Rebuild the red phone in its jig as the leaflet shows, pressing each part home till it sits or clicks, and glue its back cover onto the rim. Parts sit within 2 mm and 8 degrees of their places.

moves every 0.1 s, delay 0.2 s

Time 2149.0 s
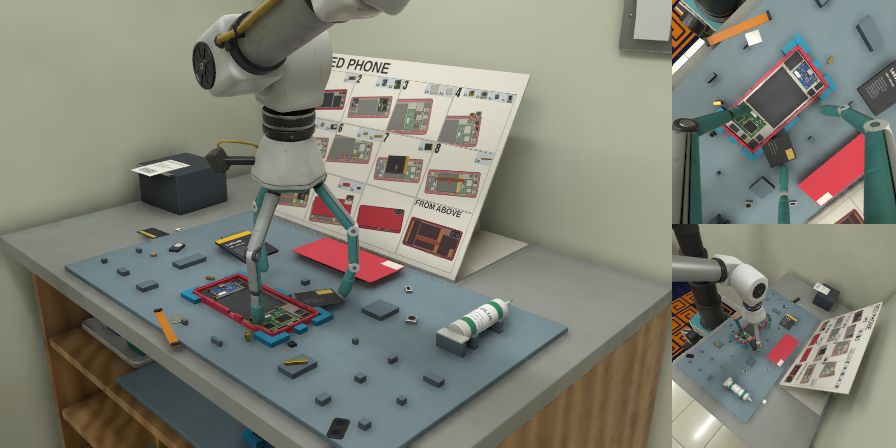C520 R488596446496599510545493589124t500431699i559534700m441534699e515484359

hold
Rt500501501
hold
hold
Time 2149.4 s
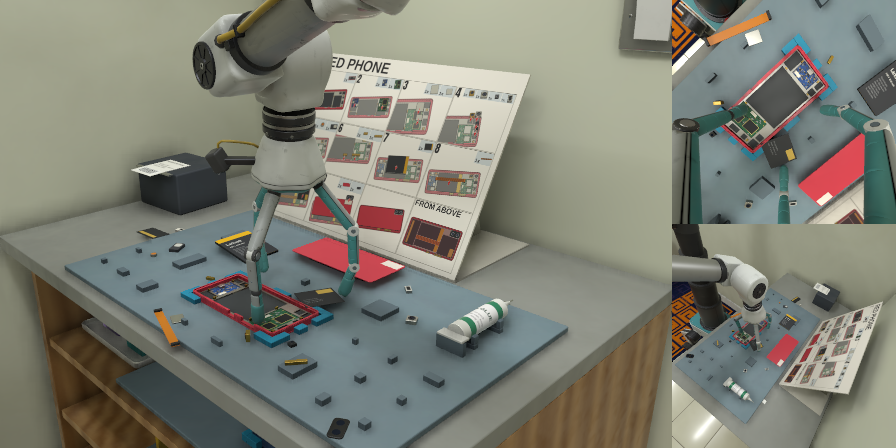C520 R488596446496599509545493589124t500431699i559534700m441534699e515484359

hold
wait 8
R499504499
R500499498503503498500
R501494497503506498500
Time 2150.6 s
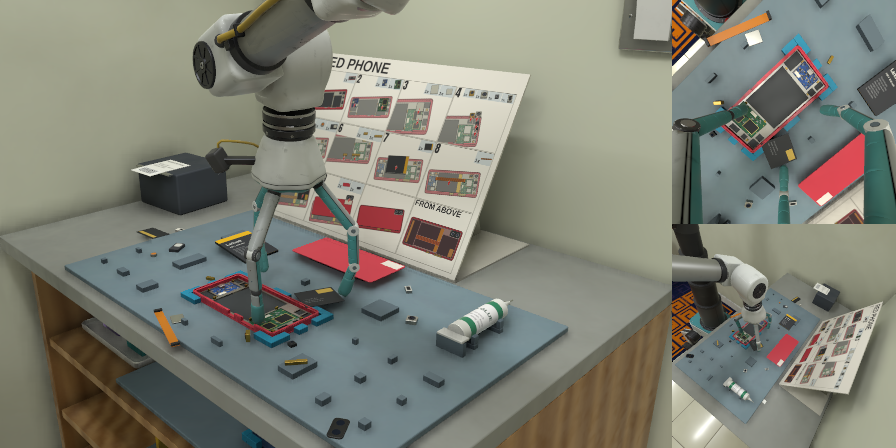C520 R488596446496599509545494589124t500432700i559534700m441534699e515484359

R501494497
R500495498
Rt500499499
R498500500
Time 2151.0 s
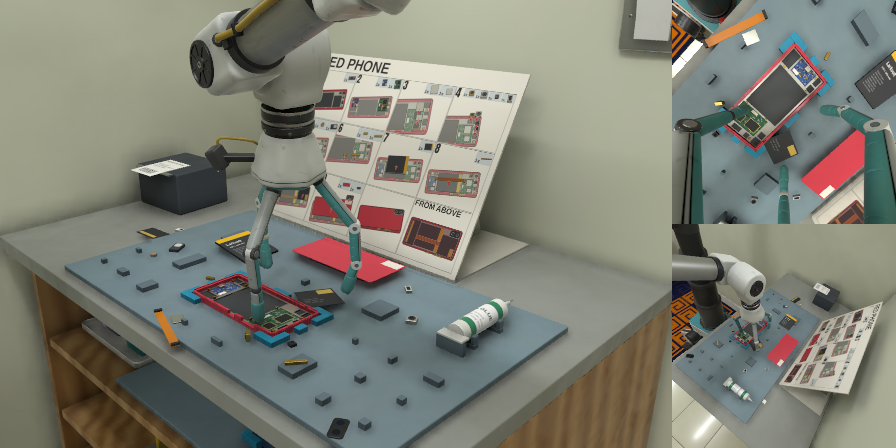C520 R488594445498599511550491586123t500432700i559534700m441534699e515484357

R498505500500500500500
R498509500
R497510501499497501500
R496507501499495500500
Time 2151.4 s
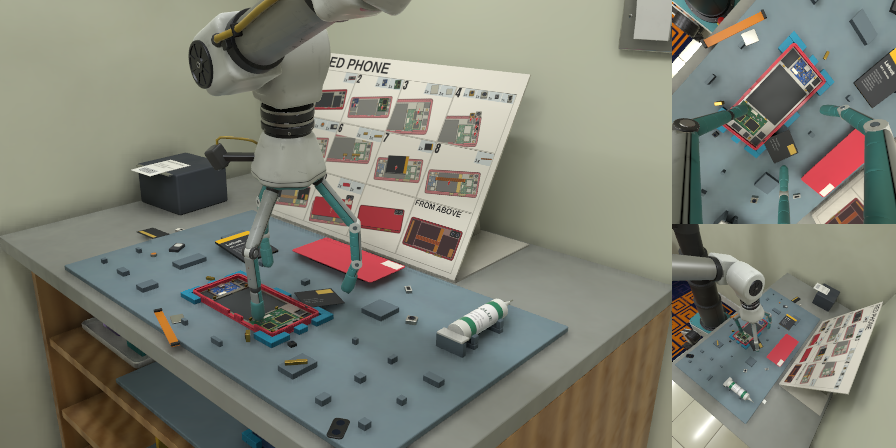C520 R488595445498599512550491586124t500431699i559534700m441534699e515484356

R496506501500495500500
hold
Rt500501501
hold
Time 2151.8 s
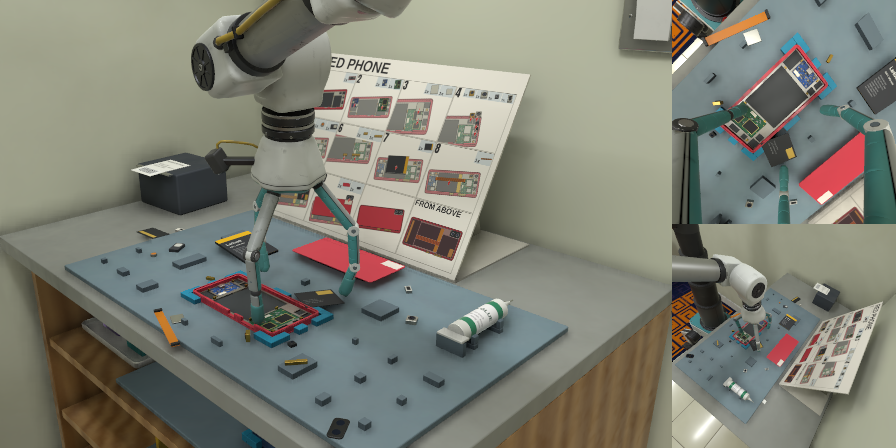C520 R488596446496599510546493589124t500431699i559534700m441534699e515485358

hold
hold
hold
Rt500501501
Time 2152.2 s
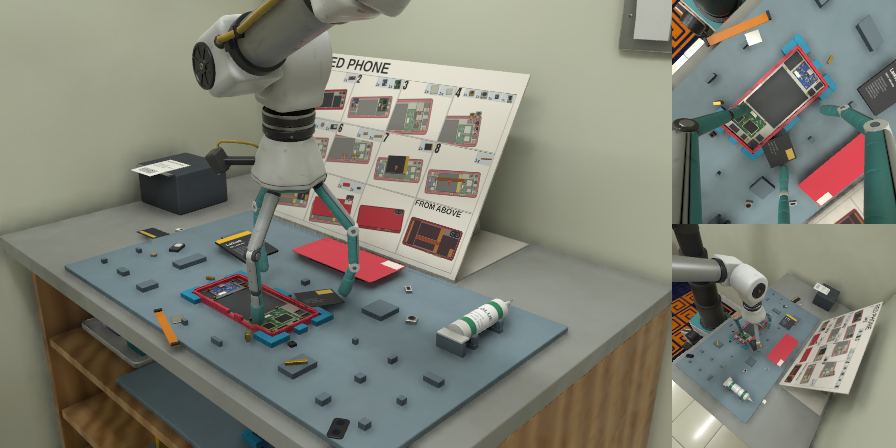C520 R488596446496599510545493589124t500431699i559534700m441534699e515485358

hold
hold
hold
hold
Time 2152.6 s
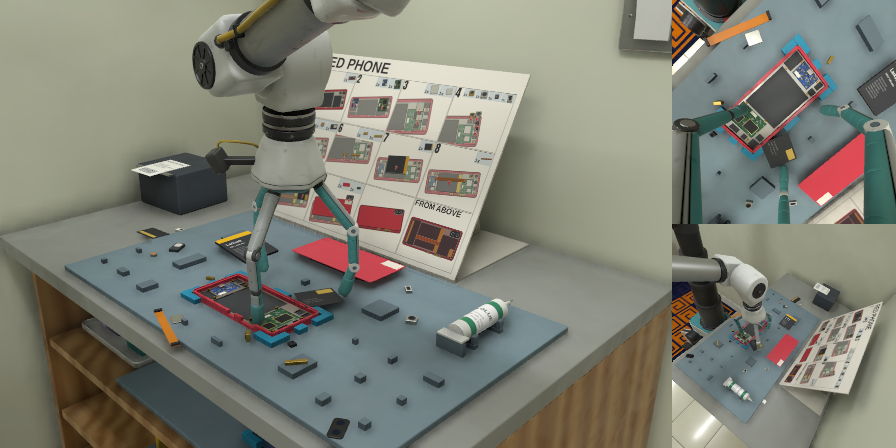C520 R488596446496599510545493589124t500432699i559534700m441534699e515485359

hold
hold
hold
hold
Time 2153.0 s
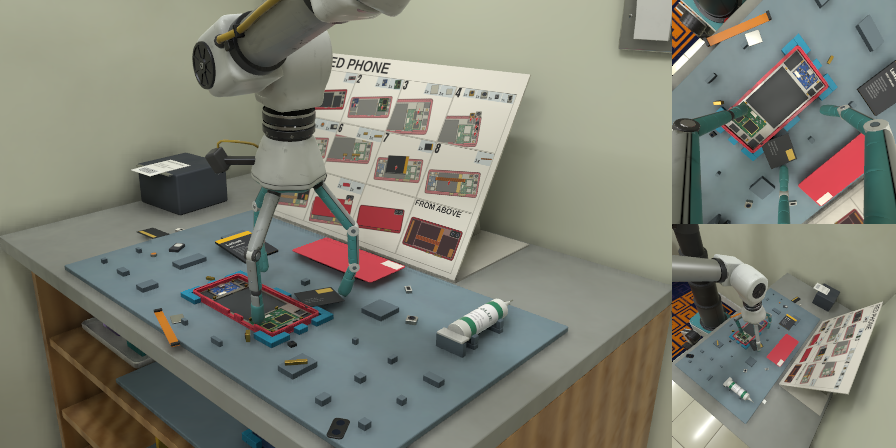C520 R488596446496599510545493589124t500432700i559534700m441534699e515485359

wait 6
R499504499
R500499498502503498500
R501494497503506498500
R501494497
R500495498e501496497
Rt500499500
R498500500
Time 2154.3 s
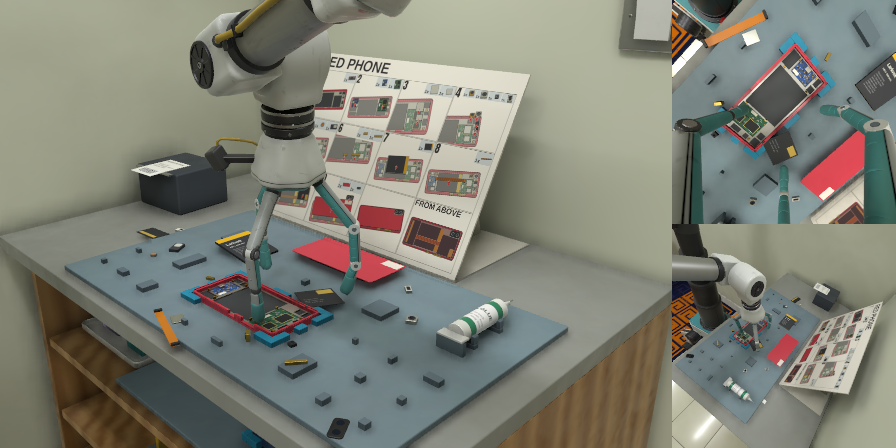C520 R488595445498599511549491587123t500432700i559534700m441534699e515484356

R498505500
R498509499499500500500t500500499
R497510500499497501500
R496507502499495501500
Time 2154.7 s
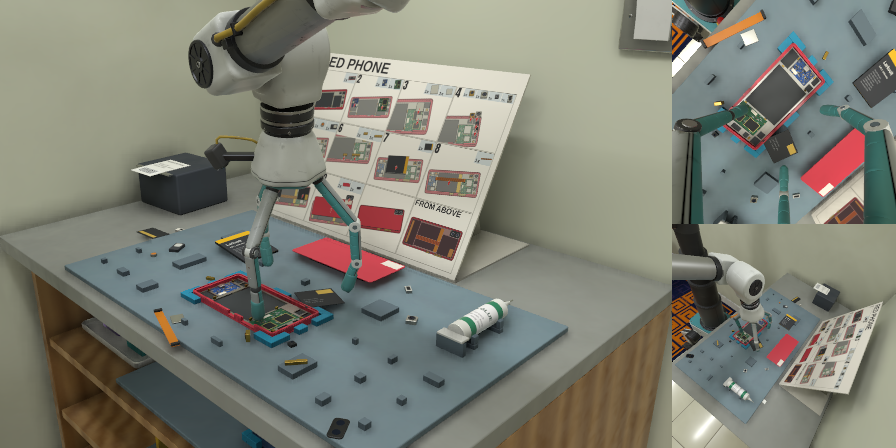C520 R488594445498599512550490586124t500432700i559534700m441534699e515484356

R496506501500495500500
R497505500t500500501
hold
hold
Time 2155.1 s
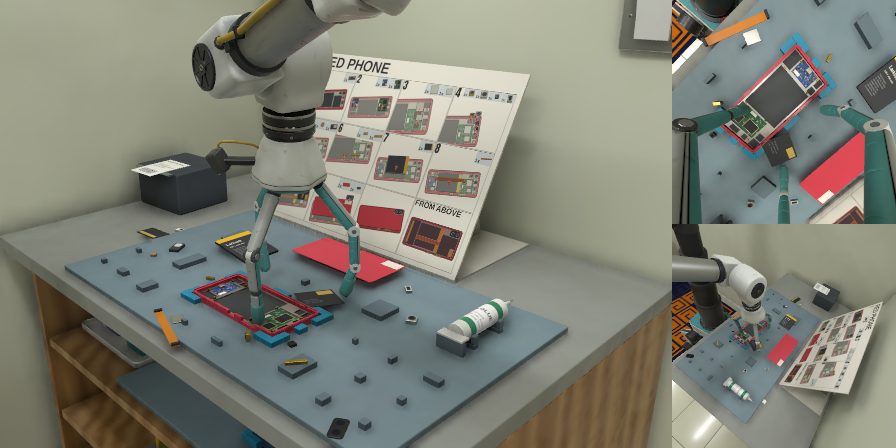C520 R488596446496599510546492588124t500431699i559534700m441534699e515484358

hold
hold
hold
hold
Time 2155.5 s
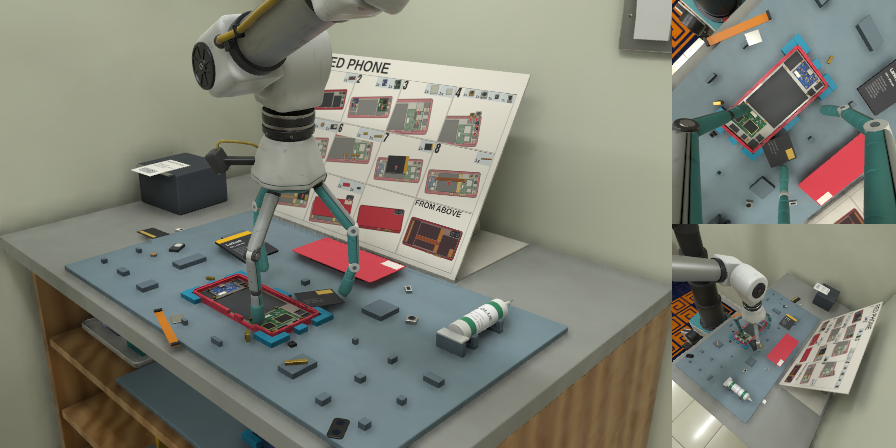C520 R488596446496599510546493589124t500431699i559534700m441534699e515484359

hold
hold
hold
hold
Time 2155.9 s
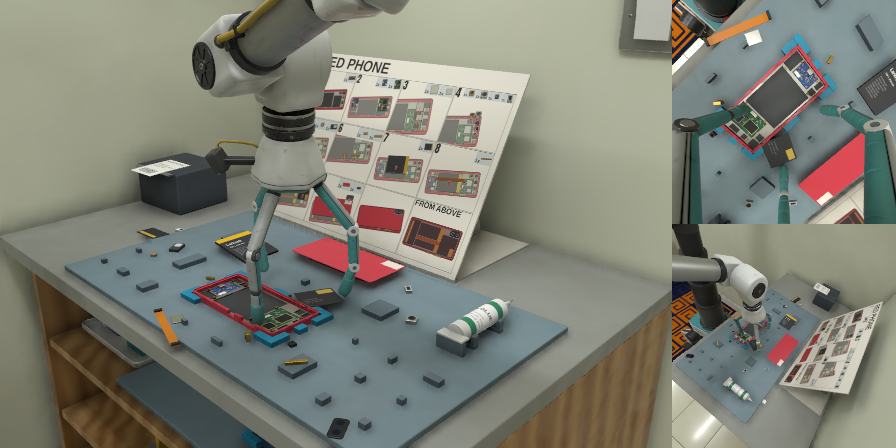C520 R488596446496599510546493589124t500431699i559534700m441534699e515484359

hold
hold
Rt500501501
hold
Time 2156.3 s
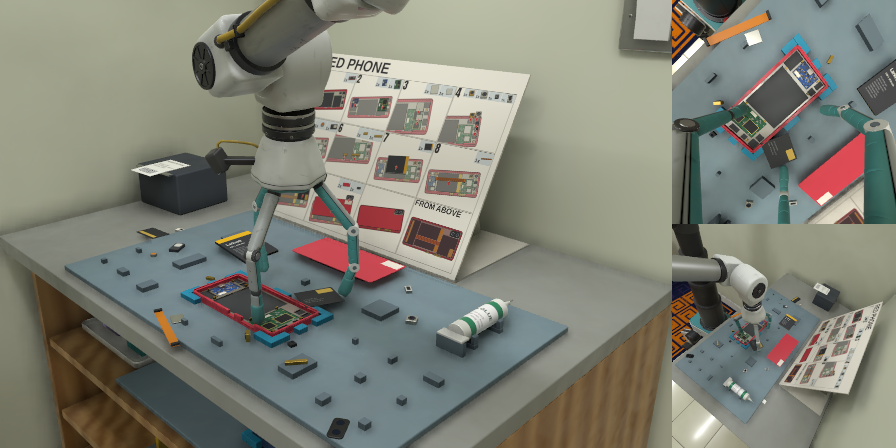C520 R488596446496599510546493589124t500432700i559534700m441534699e515484359

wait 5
R499504499
R500499498502503499500
R501495497503505498500
R501494497503505498500
hold
R499498499501502499500t500499500
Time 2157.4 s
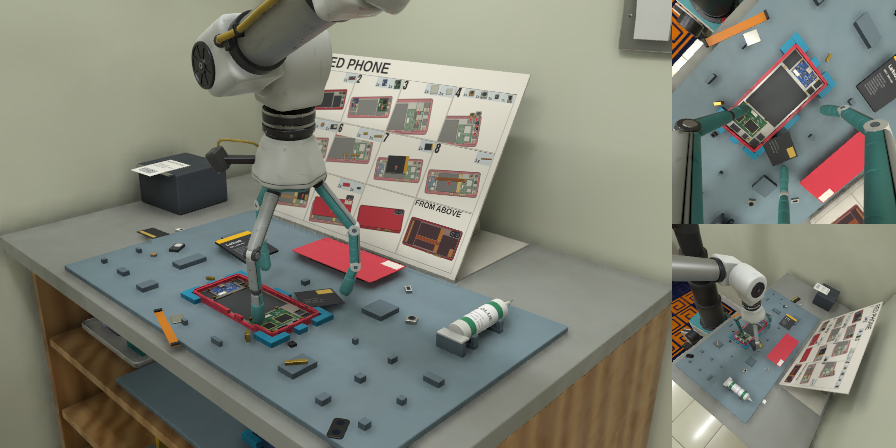C520 R488595445497599511548492587123t500432700i559534700m441534699e515484358

Rt500499499
R498505500
R498509500499499501500
R497510501499497501500
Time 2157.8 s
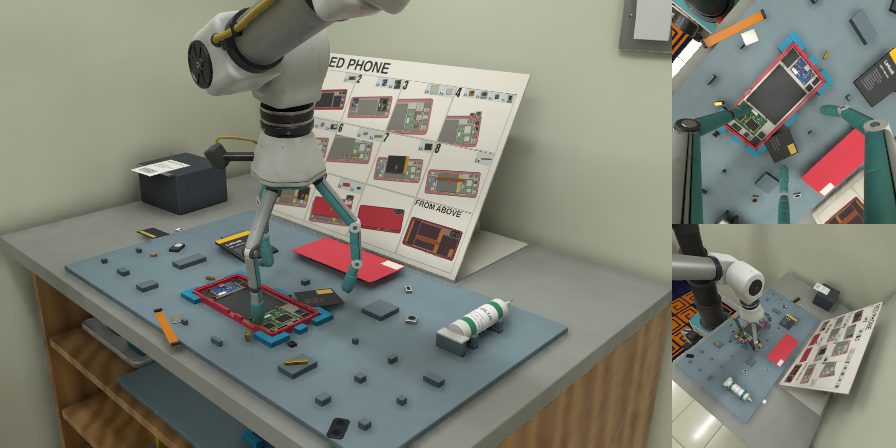C520 R489594445498599512550490586124t500432700i559534700m441534699e515484356

R496507502499494501500
hold
R497505500t500501501
R498505499501499499500
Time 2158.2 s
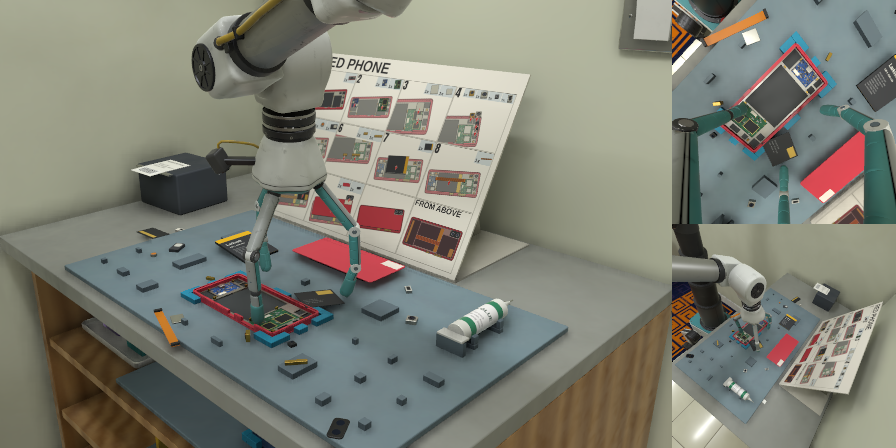C520 R488596446496599510547492588124t500431699i559534700m441534699e515484358

hold
hold
Rt500501501
hold
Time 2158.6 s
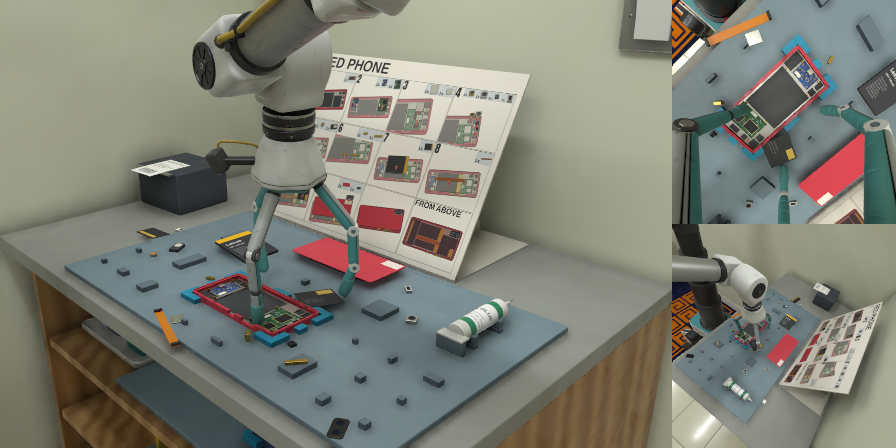C520 R488596446496599510545493589124t500431699i559534700m441534699e515484359

hold
hold
hold
hold
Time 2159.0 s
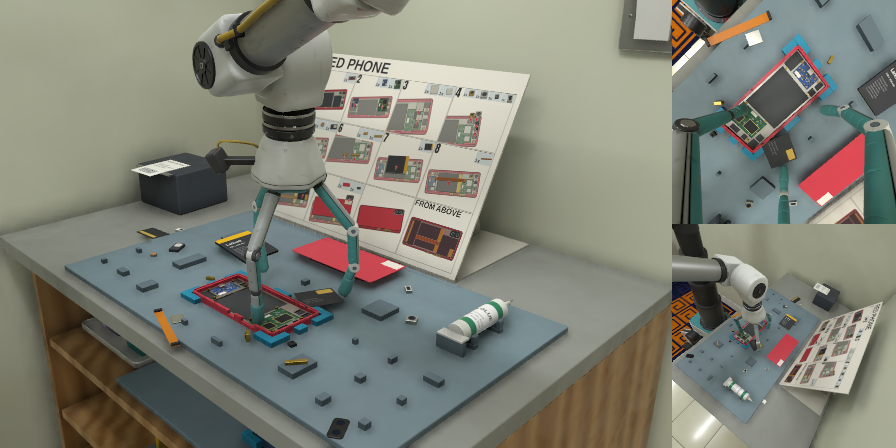C520 R488596446496599509545494589124t500431700i559534700m441534699e515484359

hold
hold
hold
hold
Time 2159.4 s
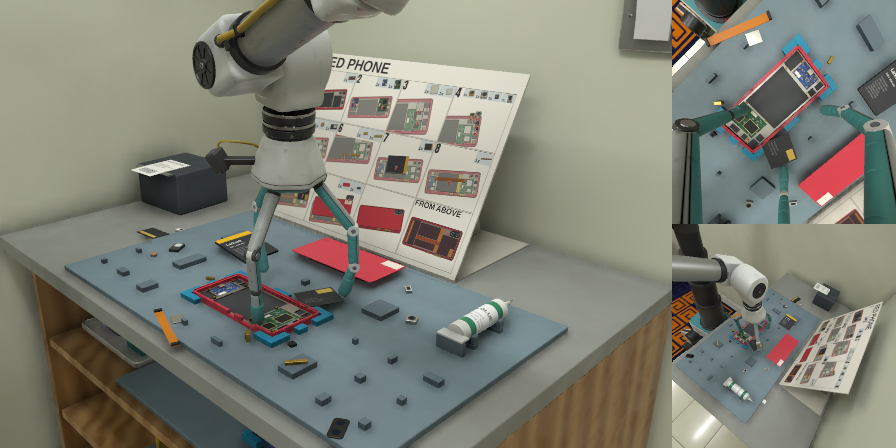C520 R488596446496599509545494589124t500431700i559534700m441534699e515484359

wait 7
Rt500502501
R499504499
R500499498503503498500
R501494497503506498500t500501500
R501494497
hold
Rt500499500
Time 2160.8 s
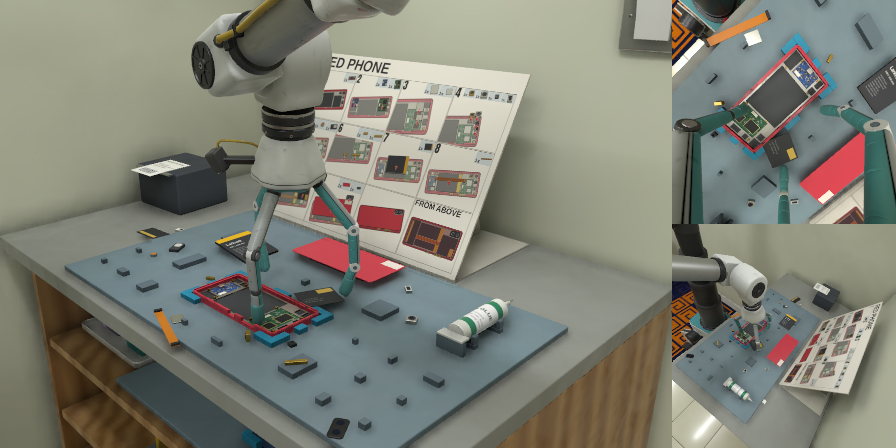C520 R488595445497599510548492588123t500432700i559534700m441534699e515484358

hold
R498505500
R498509500
R497510501499497501500
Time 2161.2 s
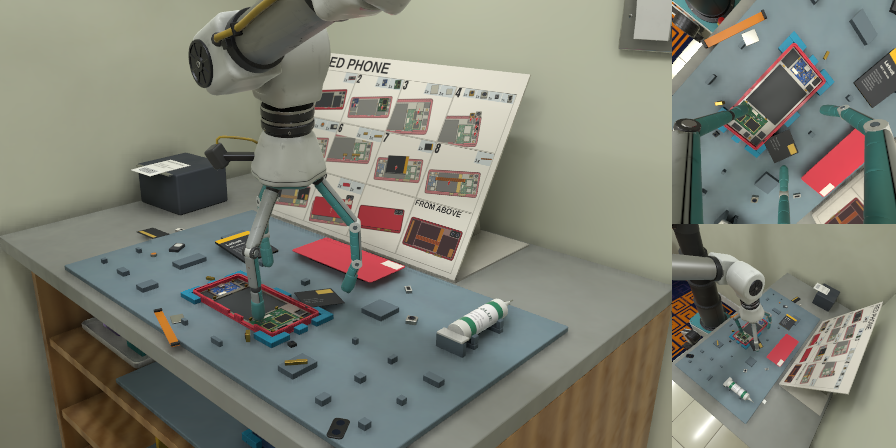C520 R488594445498599512550491586124t500432700i559534700m441534699e515484356

R496507502499495500500
R496506501500495500500
hold
R498505499
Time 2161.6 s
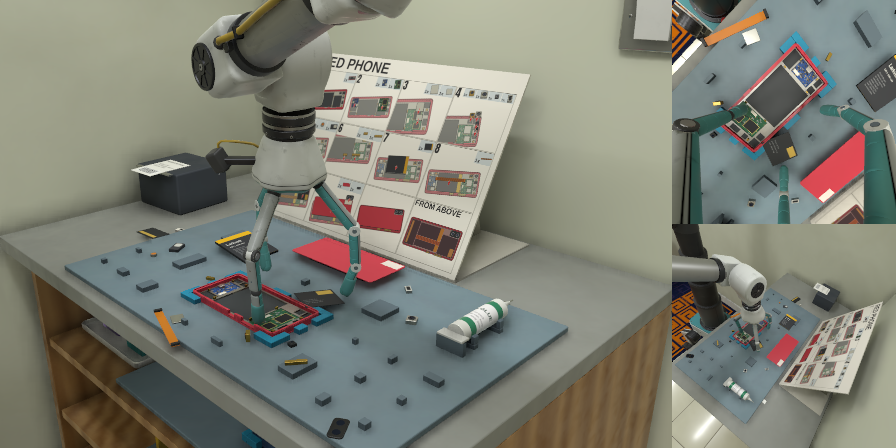C520 R488596446497599510547492588124t500431699i559534700m441534699e515485358

hold
hold
hold
hold
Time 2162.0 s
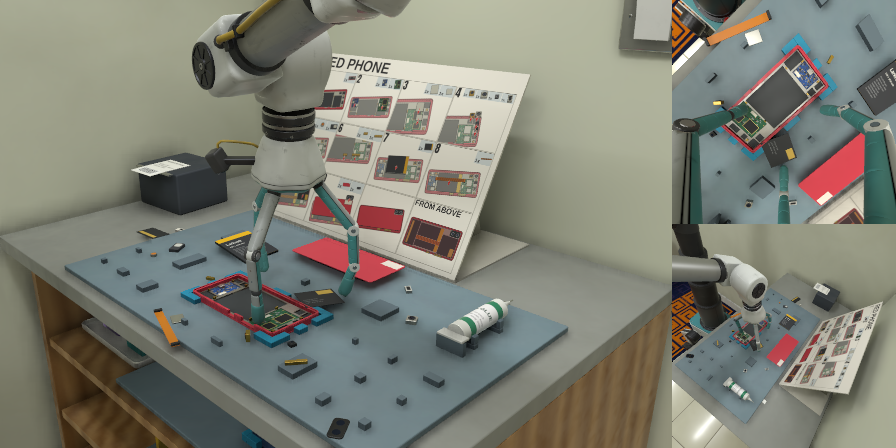C520 R488596446496599510545493589124t500432699i559534700m441534699e515485358

hold
hold
hold
hold
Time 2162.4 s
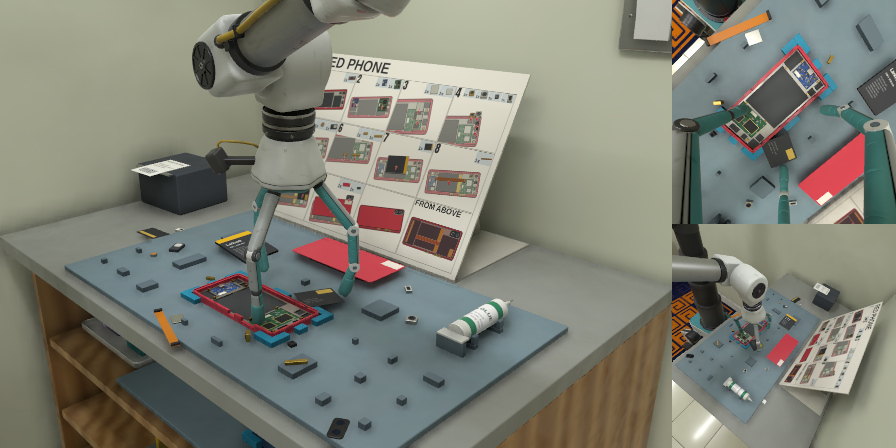C520 R488596446496599510545493589124t500432699i559534700m441534699e515485358

hold
hold
hold
hold
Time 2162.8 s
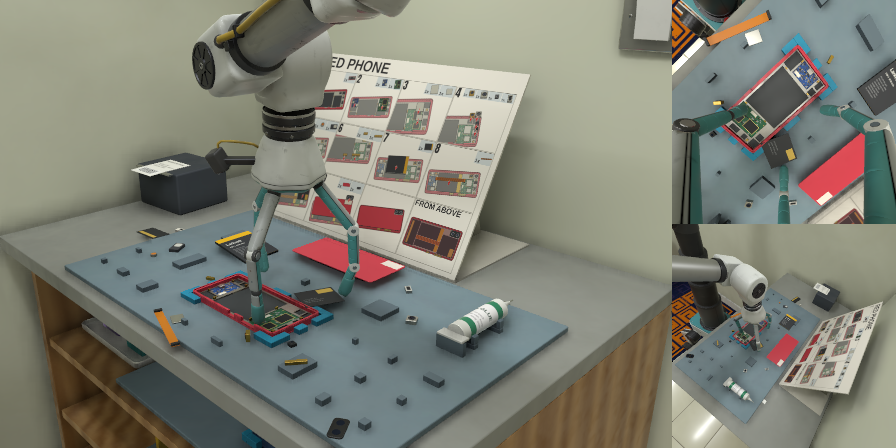C520 R488596446496599510545493589124t500432699i559534700m441534699e515485358

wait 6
R499504499
R500499498502503499500e501498498
R501495497502506498500
R501494497
hold
hold
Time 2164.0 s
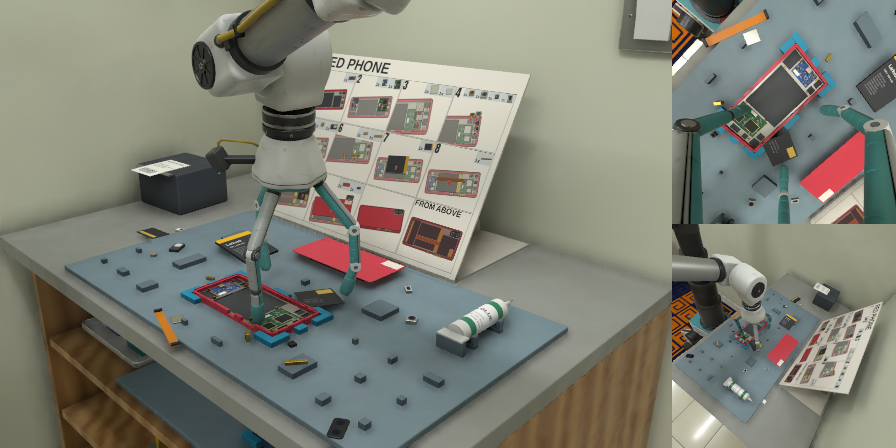C520 R488595445497599511549492587124t500432700i559534700m441534699e515484358

hold
R498505500
R498509500500500501500
R497510501500497501500
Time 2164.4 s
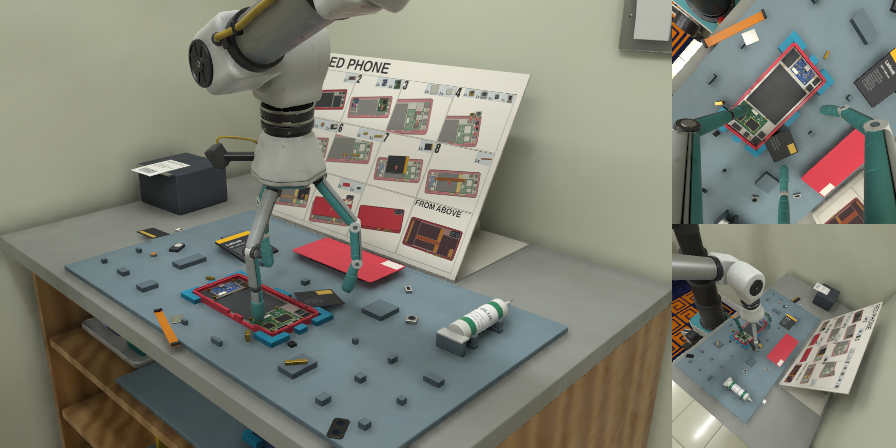C520 R489594445498599512550491586124t500432700i559534700m441534699e515484357

R496507502500495500500
R496506501500495500500
Rt500501500
hold
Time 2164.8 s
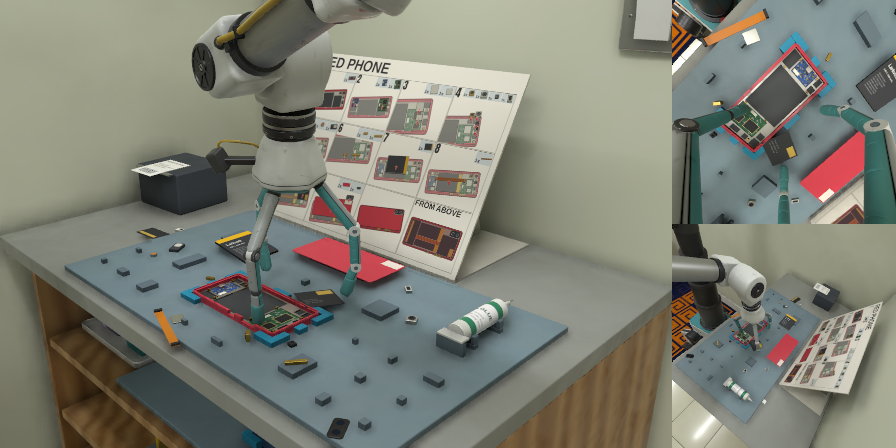C520 R488596446497599511547492588124t500431699i559534700m441534699e515484358

hold
hold
hold
hold
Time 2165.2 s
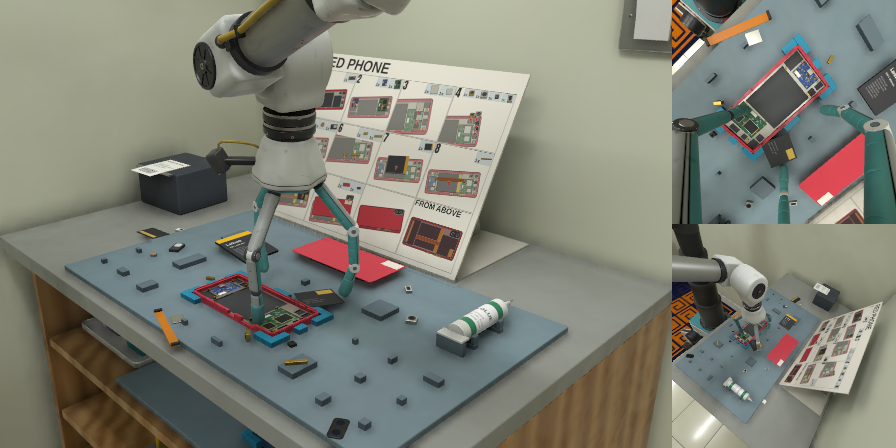C520 R488596446496599510546493589124t500431699i559534700m441534699e515484359

hold
Rt500501501
hold
hold
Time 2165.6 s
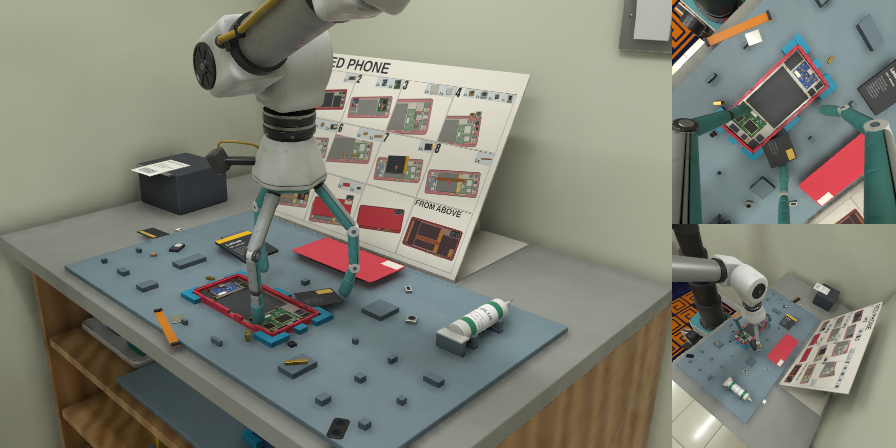C520 R488596446496599510546493589124t500431699i559534700m441534699e515484359

hold
hold
hold
hold
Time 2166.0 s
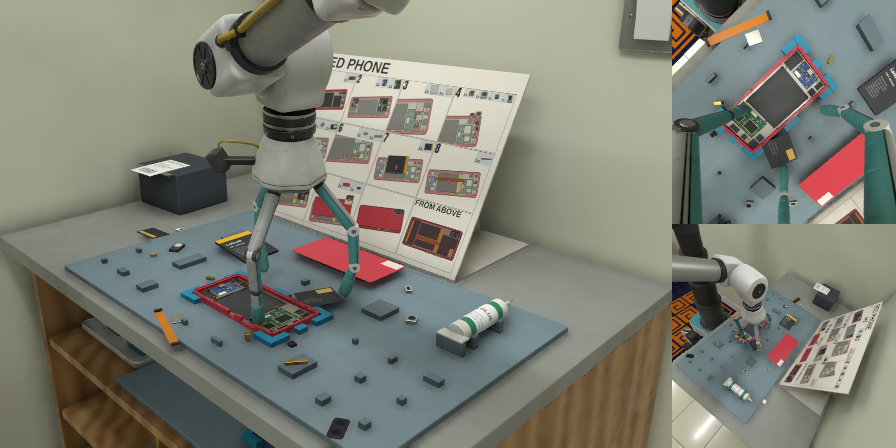C520 R488596446496599510546493589124t500432699i559534700m441534699e515484359

hold
hold
hold
Rt500501501
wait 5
R499504499
R500499498502503498500
R501495497503505498500
R501494497503505498500
hold
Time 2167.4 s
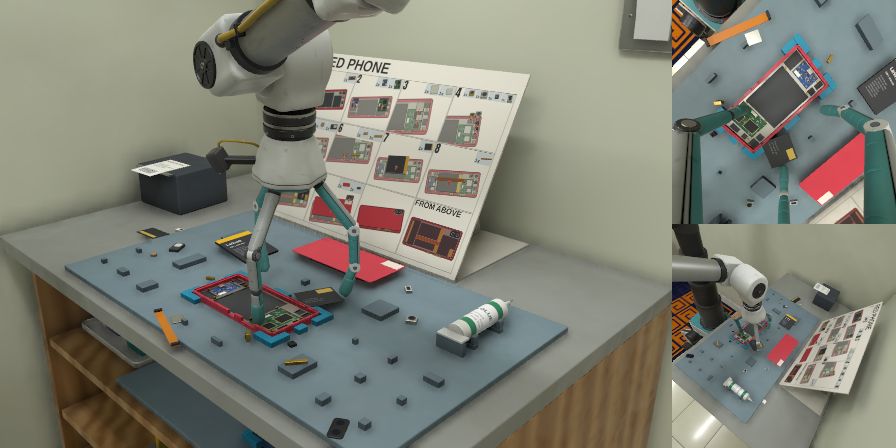C520 R488596445496599510547493588124t500432700i559534700m441534699e515484359

R498498499501502499500t500499499
R498500500
R498505500500500500500
R498509500
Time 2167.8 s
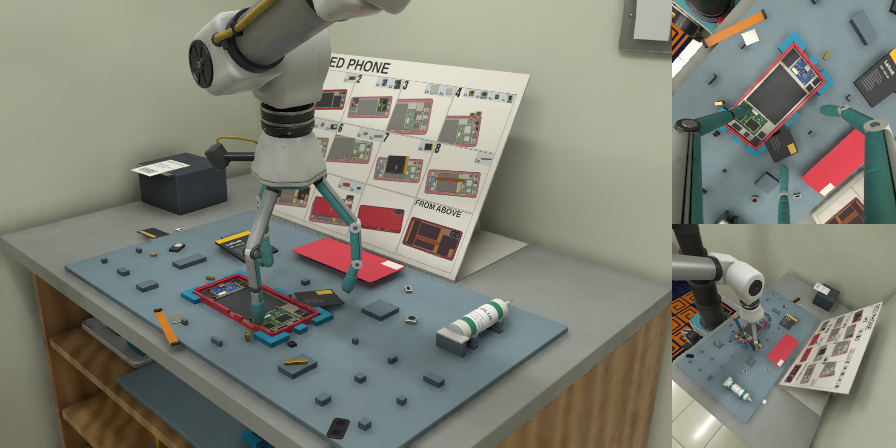C520 R489594445498599512550490586124t500432700i559534700m441534699e515484356

R497510501499497501500
R496507502499494500500
hold
hold
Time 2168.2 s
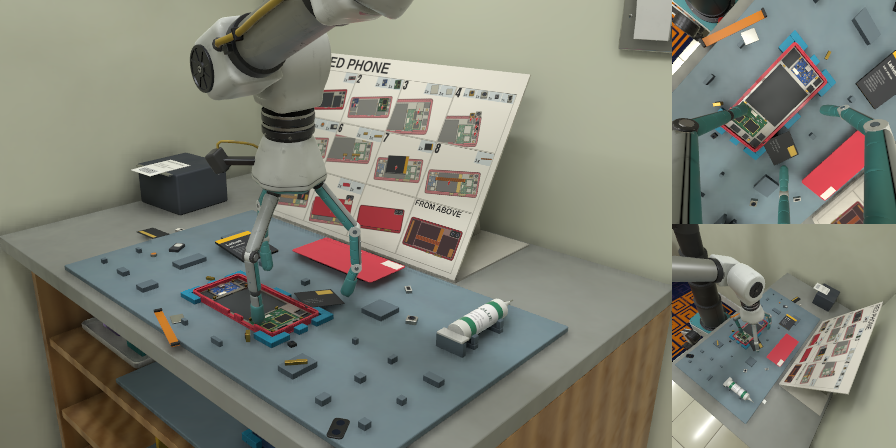C520 R488596445497599511549492587124t500431699i559534700m441534699e515485357

Rt500501501
hold
Rt500501501
hold
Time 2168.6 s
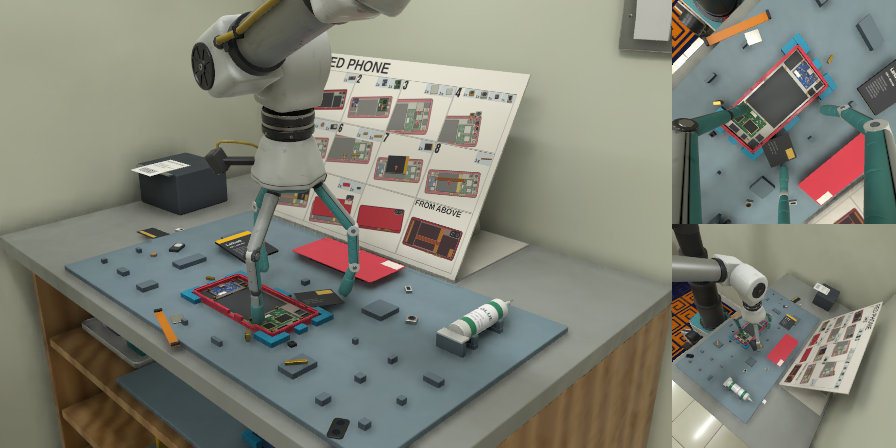C520 R488596446496599510546493589124t500431699i559534700m441534699e515485359

hold
Rt500501501
hold
hold
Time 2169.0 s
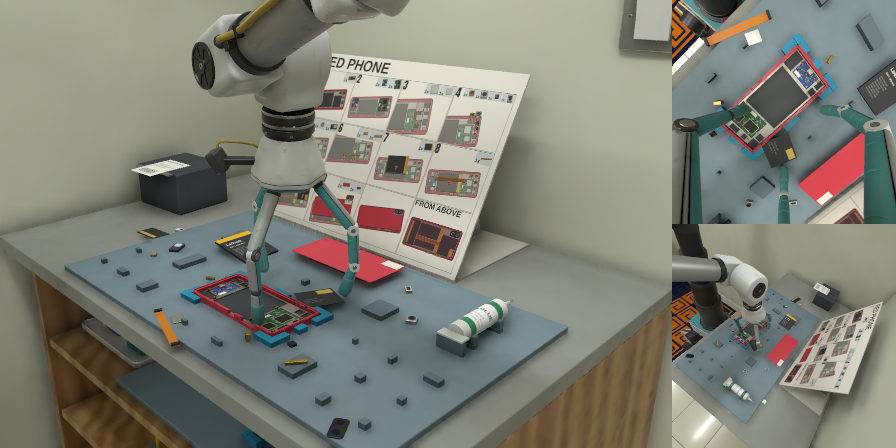C520 R488596446496599509546493589124t500431699i559534700m441534699e515485359

hold
hold
hold
hold
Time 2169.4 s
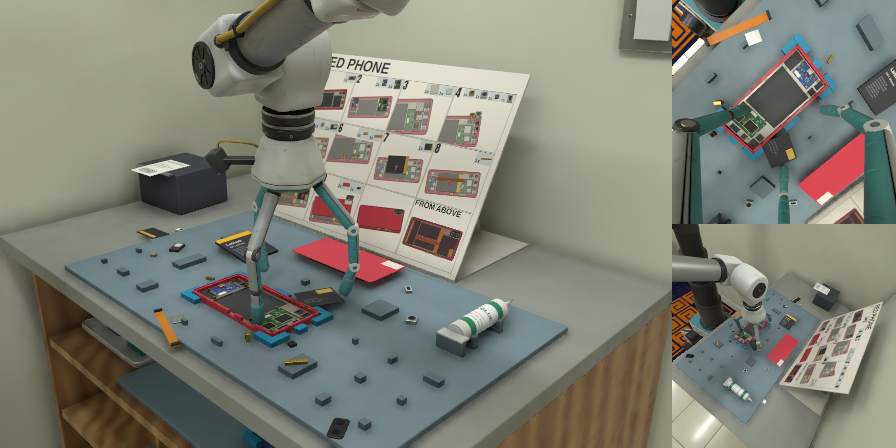C520 R488596446496599509546493589124t500431700i559534700m441534699e515485359

hold
hold
hold
Rt500502500
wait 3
R499504499
R500499498502503499500
R501494497503505498500
R501493497503505498500t500501501
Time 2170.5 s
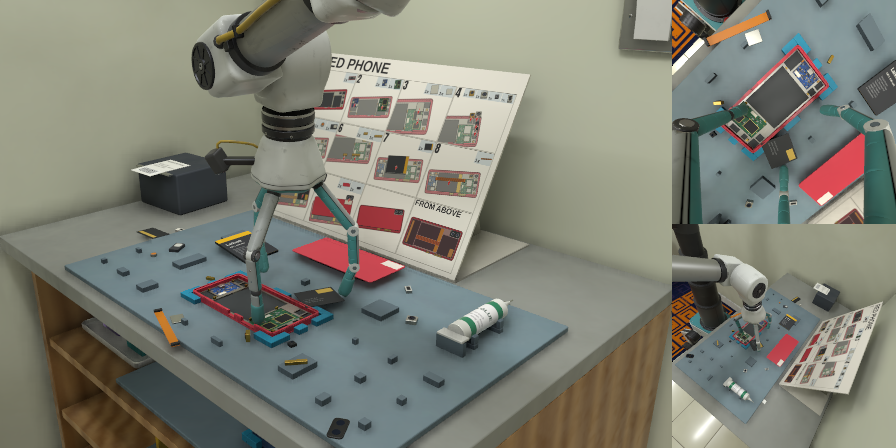C520 R488596446496599509546493589124t500432699i559534700m441534699e515485359

hold
Rt500499500
R498501500
R499505500500500500500
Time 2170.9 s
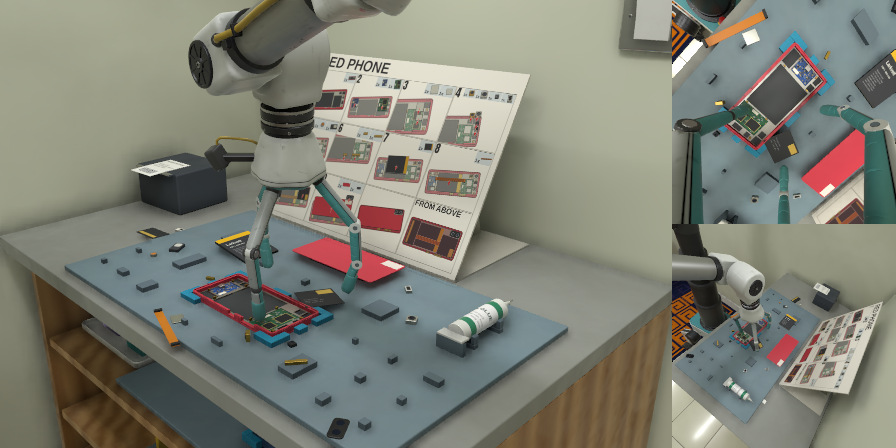C520 R489594445498599512550491586123t500433700i559534700m441534699e515484356

R499509500499500501500e500500507
R499509500
hold
hold
